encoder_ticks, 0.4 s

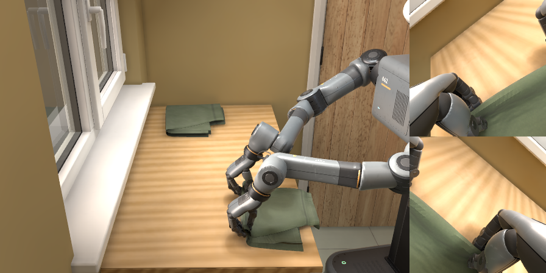R joints 67 6 -58 55 34 -79 70, 682 71 29, -17 4 -99, 97 -19 -17, 3, tips 16 30 124, 24 50 125, 6 51 125, -13 49 121. L joints 54 46 -48 70 61 -62 21, 719 251 28, -17 -2 -99, -97 18 16, 4, tips 16 -33 123, 24 -54 124, 6 -52 126, -13 -50 121. Torso joints 592. Base. Camera 1008 1294 880, -15 -88 -45, -98 17 -2
2806,2117,1391,2679,2434,1152,2841,3,16,30,124,24,50,125,6,51,125,-13,49,121,2661,2567,1497,2847,2747,1337,2283,4,16,-33,123,24,-54,124,6,-52,126,-13,-50,121,592,0,0,2048

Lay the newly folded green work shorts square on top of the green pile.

2819,2129,1400,2702,2444,1126,2840,0,22,72,105,22,26,113,6,39,118,-12,48,121,2670,2581,1508,2868,2755,1313,2288,0,22,-68,106,22,-36,115,6,-38,118,-13,-48,121,592,0,0,2048
